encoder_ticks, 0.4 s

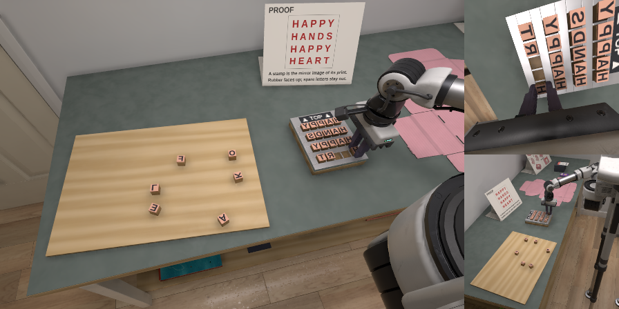R joints 94 98 -102 127 -90 76 -57, 558 -201 48, -1 0 -100, 100 -1 -1, 19. Torso joints 660. Base. Camera 244 208 612, 55 -13 -83, -24 -97 0
3119,3164,884,3497,1020,2910,1397,19,660,0,0,2048

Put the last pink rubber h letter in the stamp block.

3118,3162,880,3497,1016,2908,1398,34,660,0,0,2048
